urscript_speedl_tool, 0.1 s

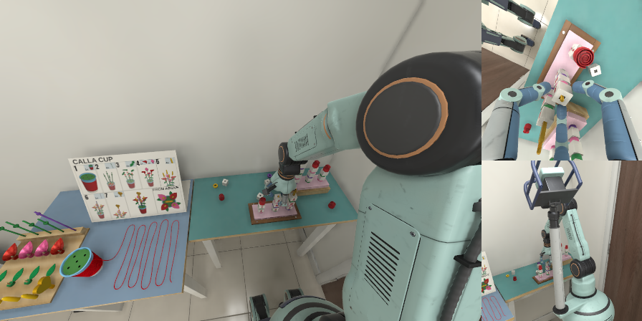R 158 591 358, -1 100 0, -10 0 100, 40, tips 0 -28 147, 25 14 146, -24 14 146. Base. Camera 1523, 0 72 69, 100 0 0

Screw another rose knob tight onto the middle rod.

speedl(in_tool([0.016, 0.004, -0.103, 0.00, 0.00, 0.09]), a=5)
rq_move(183)
set_thumb([0.000, 0.000, 0.000])
set_index([0.000, 0.000, 0.000])
set_middle([0.000, 0.000, 0.000])
set_base([0.000, 0.000, 0.00])
